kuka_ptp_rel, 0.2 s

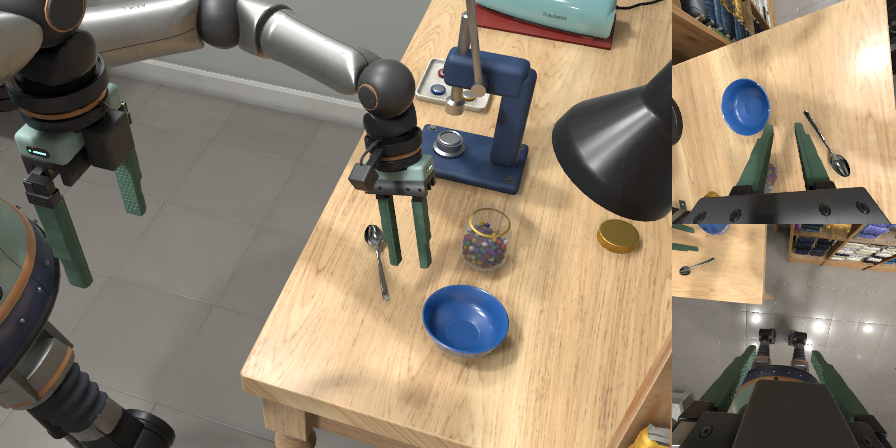R joints 132 10 -93 84 -49 98 -103, 347 8 325, 0 0 -100, 0 -100 0, 80. L joints 82 54 -80 81 90 -73 111, 563 294 79, 26 -23 -94, -96 5 -28, 30. Torso joints 334. Camera 680 -347 792, -23 66 -71, 94 33 0

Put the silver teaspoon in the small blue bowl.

L: PTP_REL {A1 -0.46, A2 1.86, A3 1.35, A4 -0.33, A5 3.92, A6 -3.00, A7 10.88}
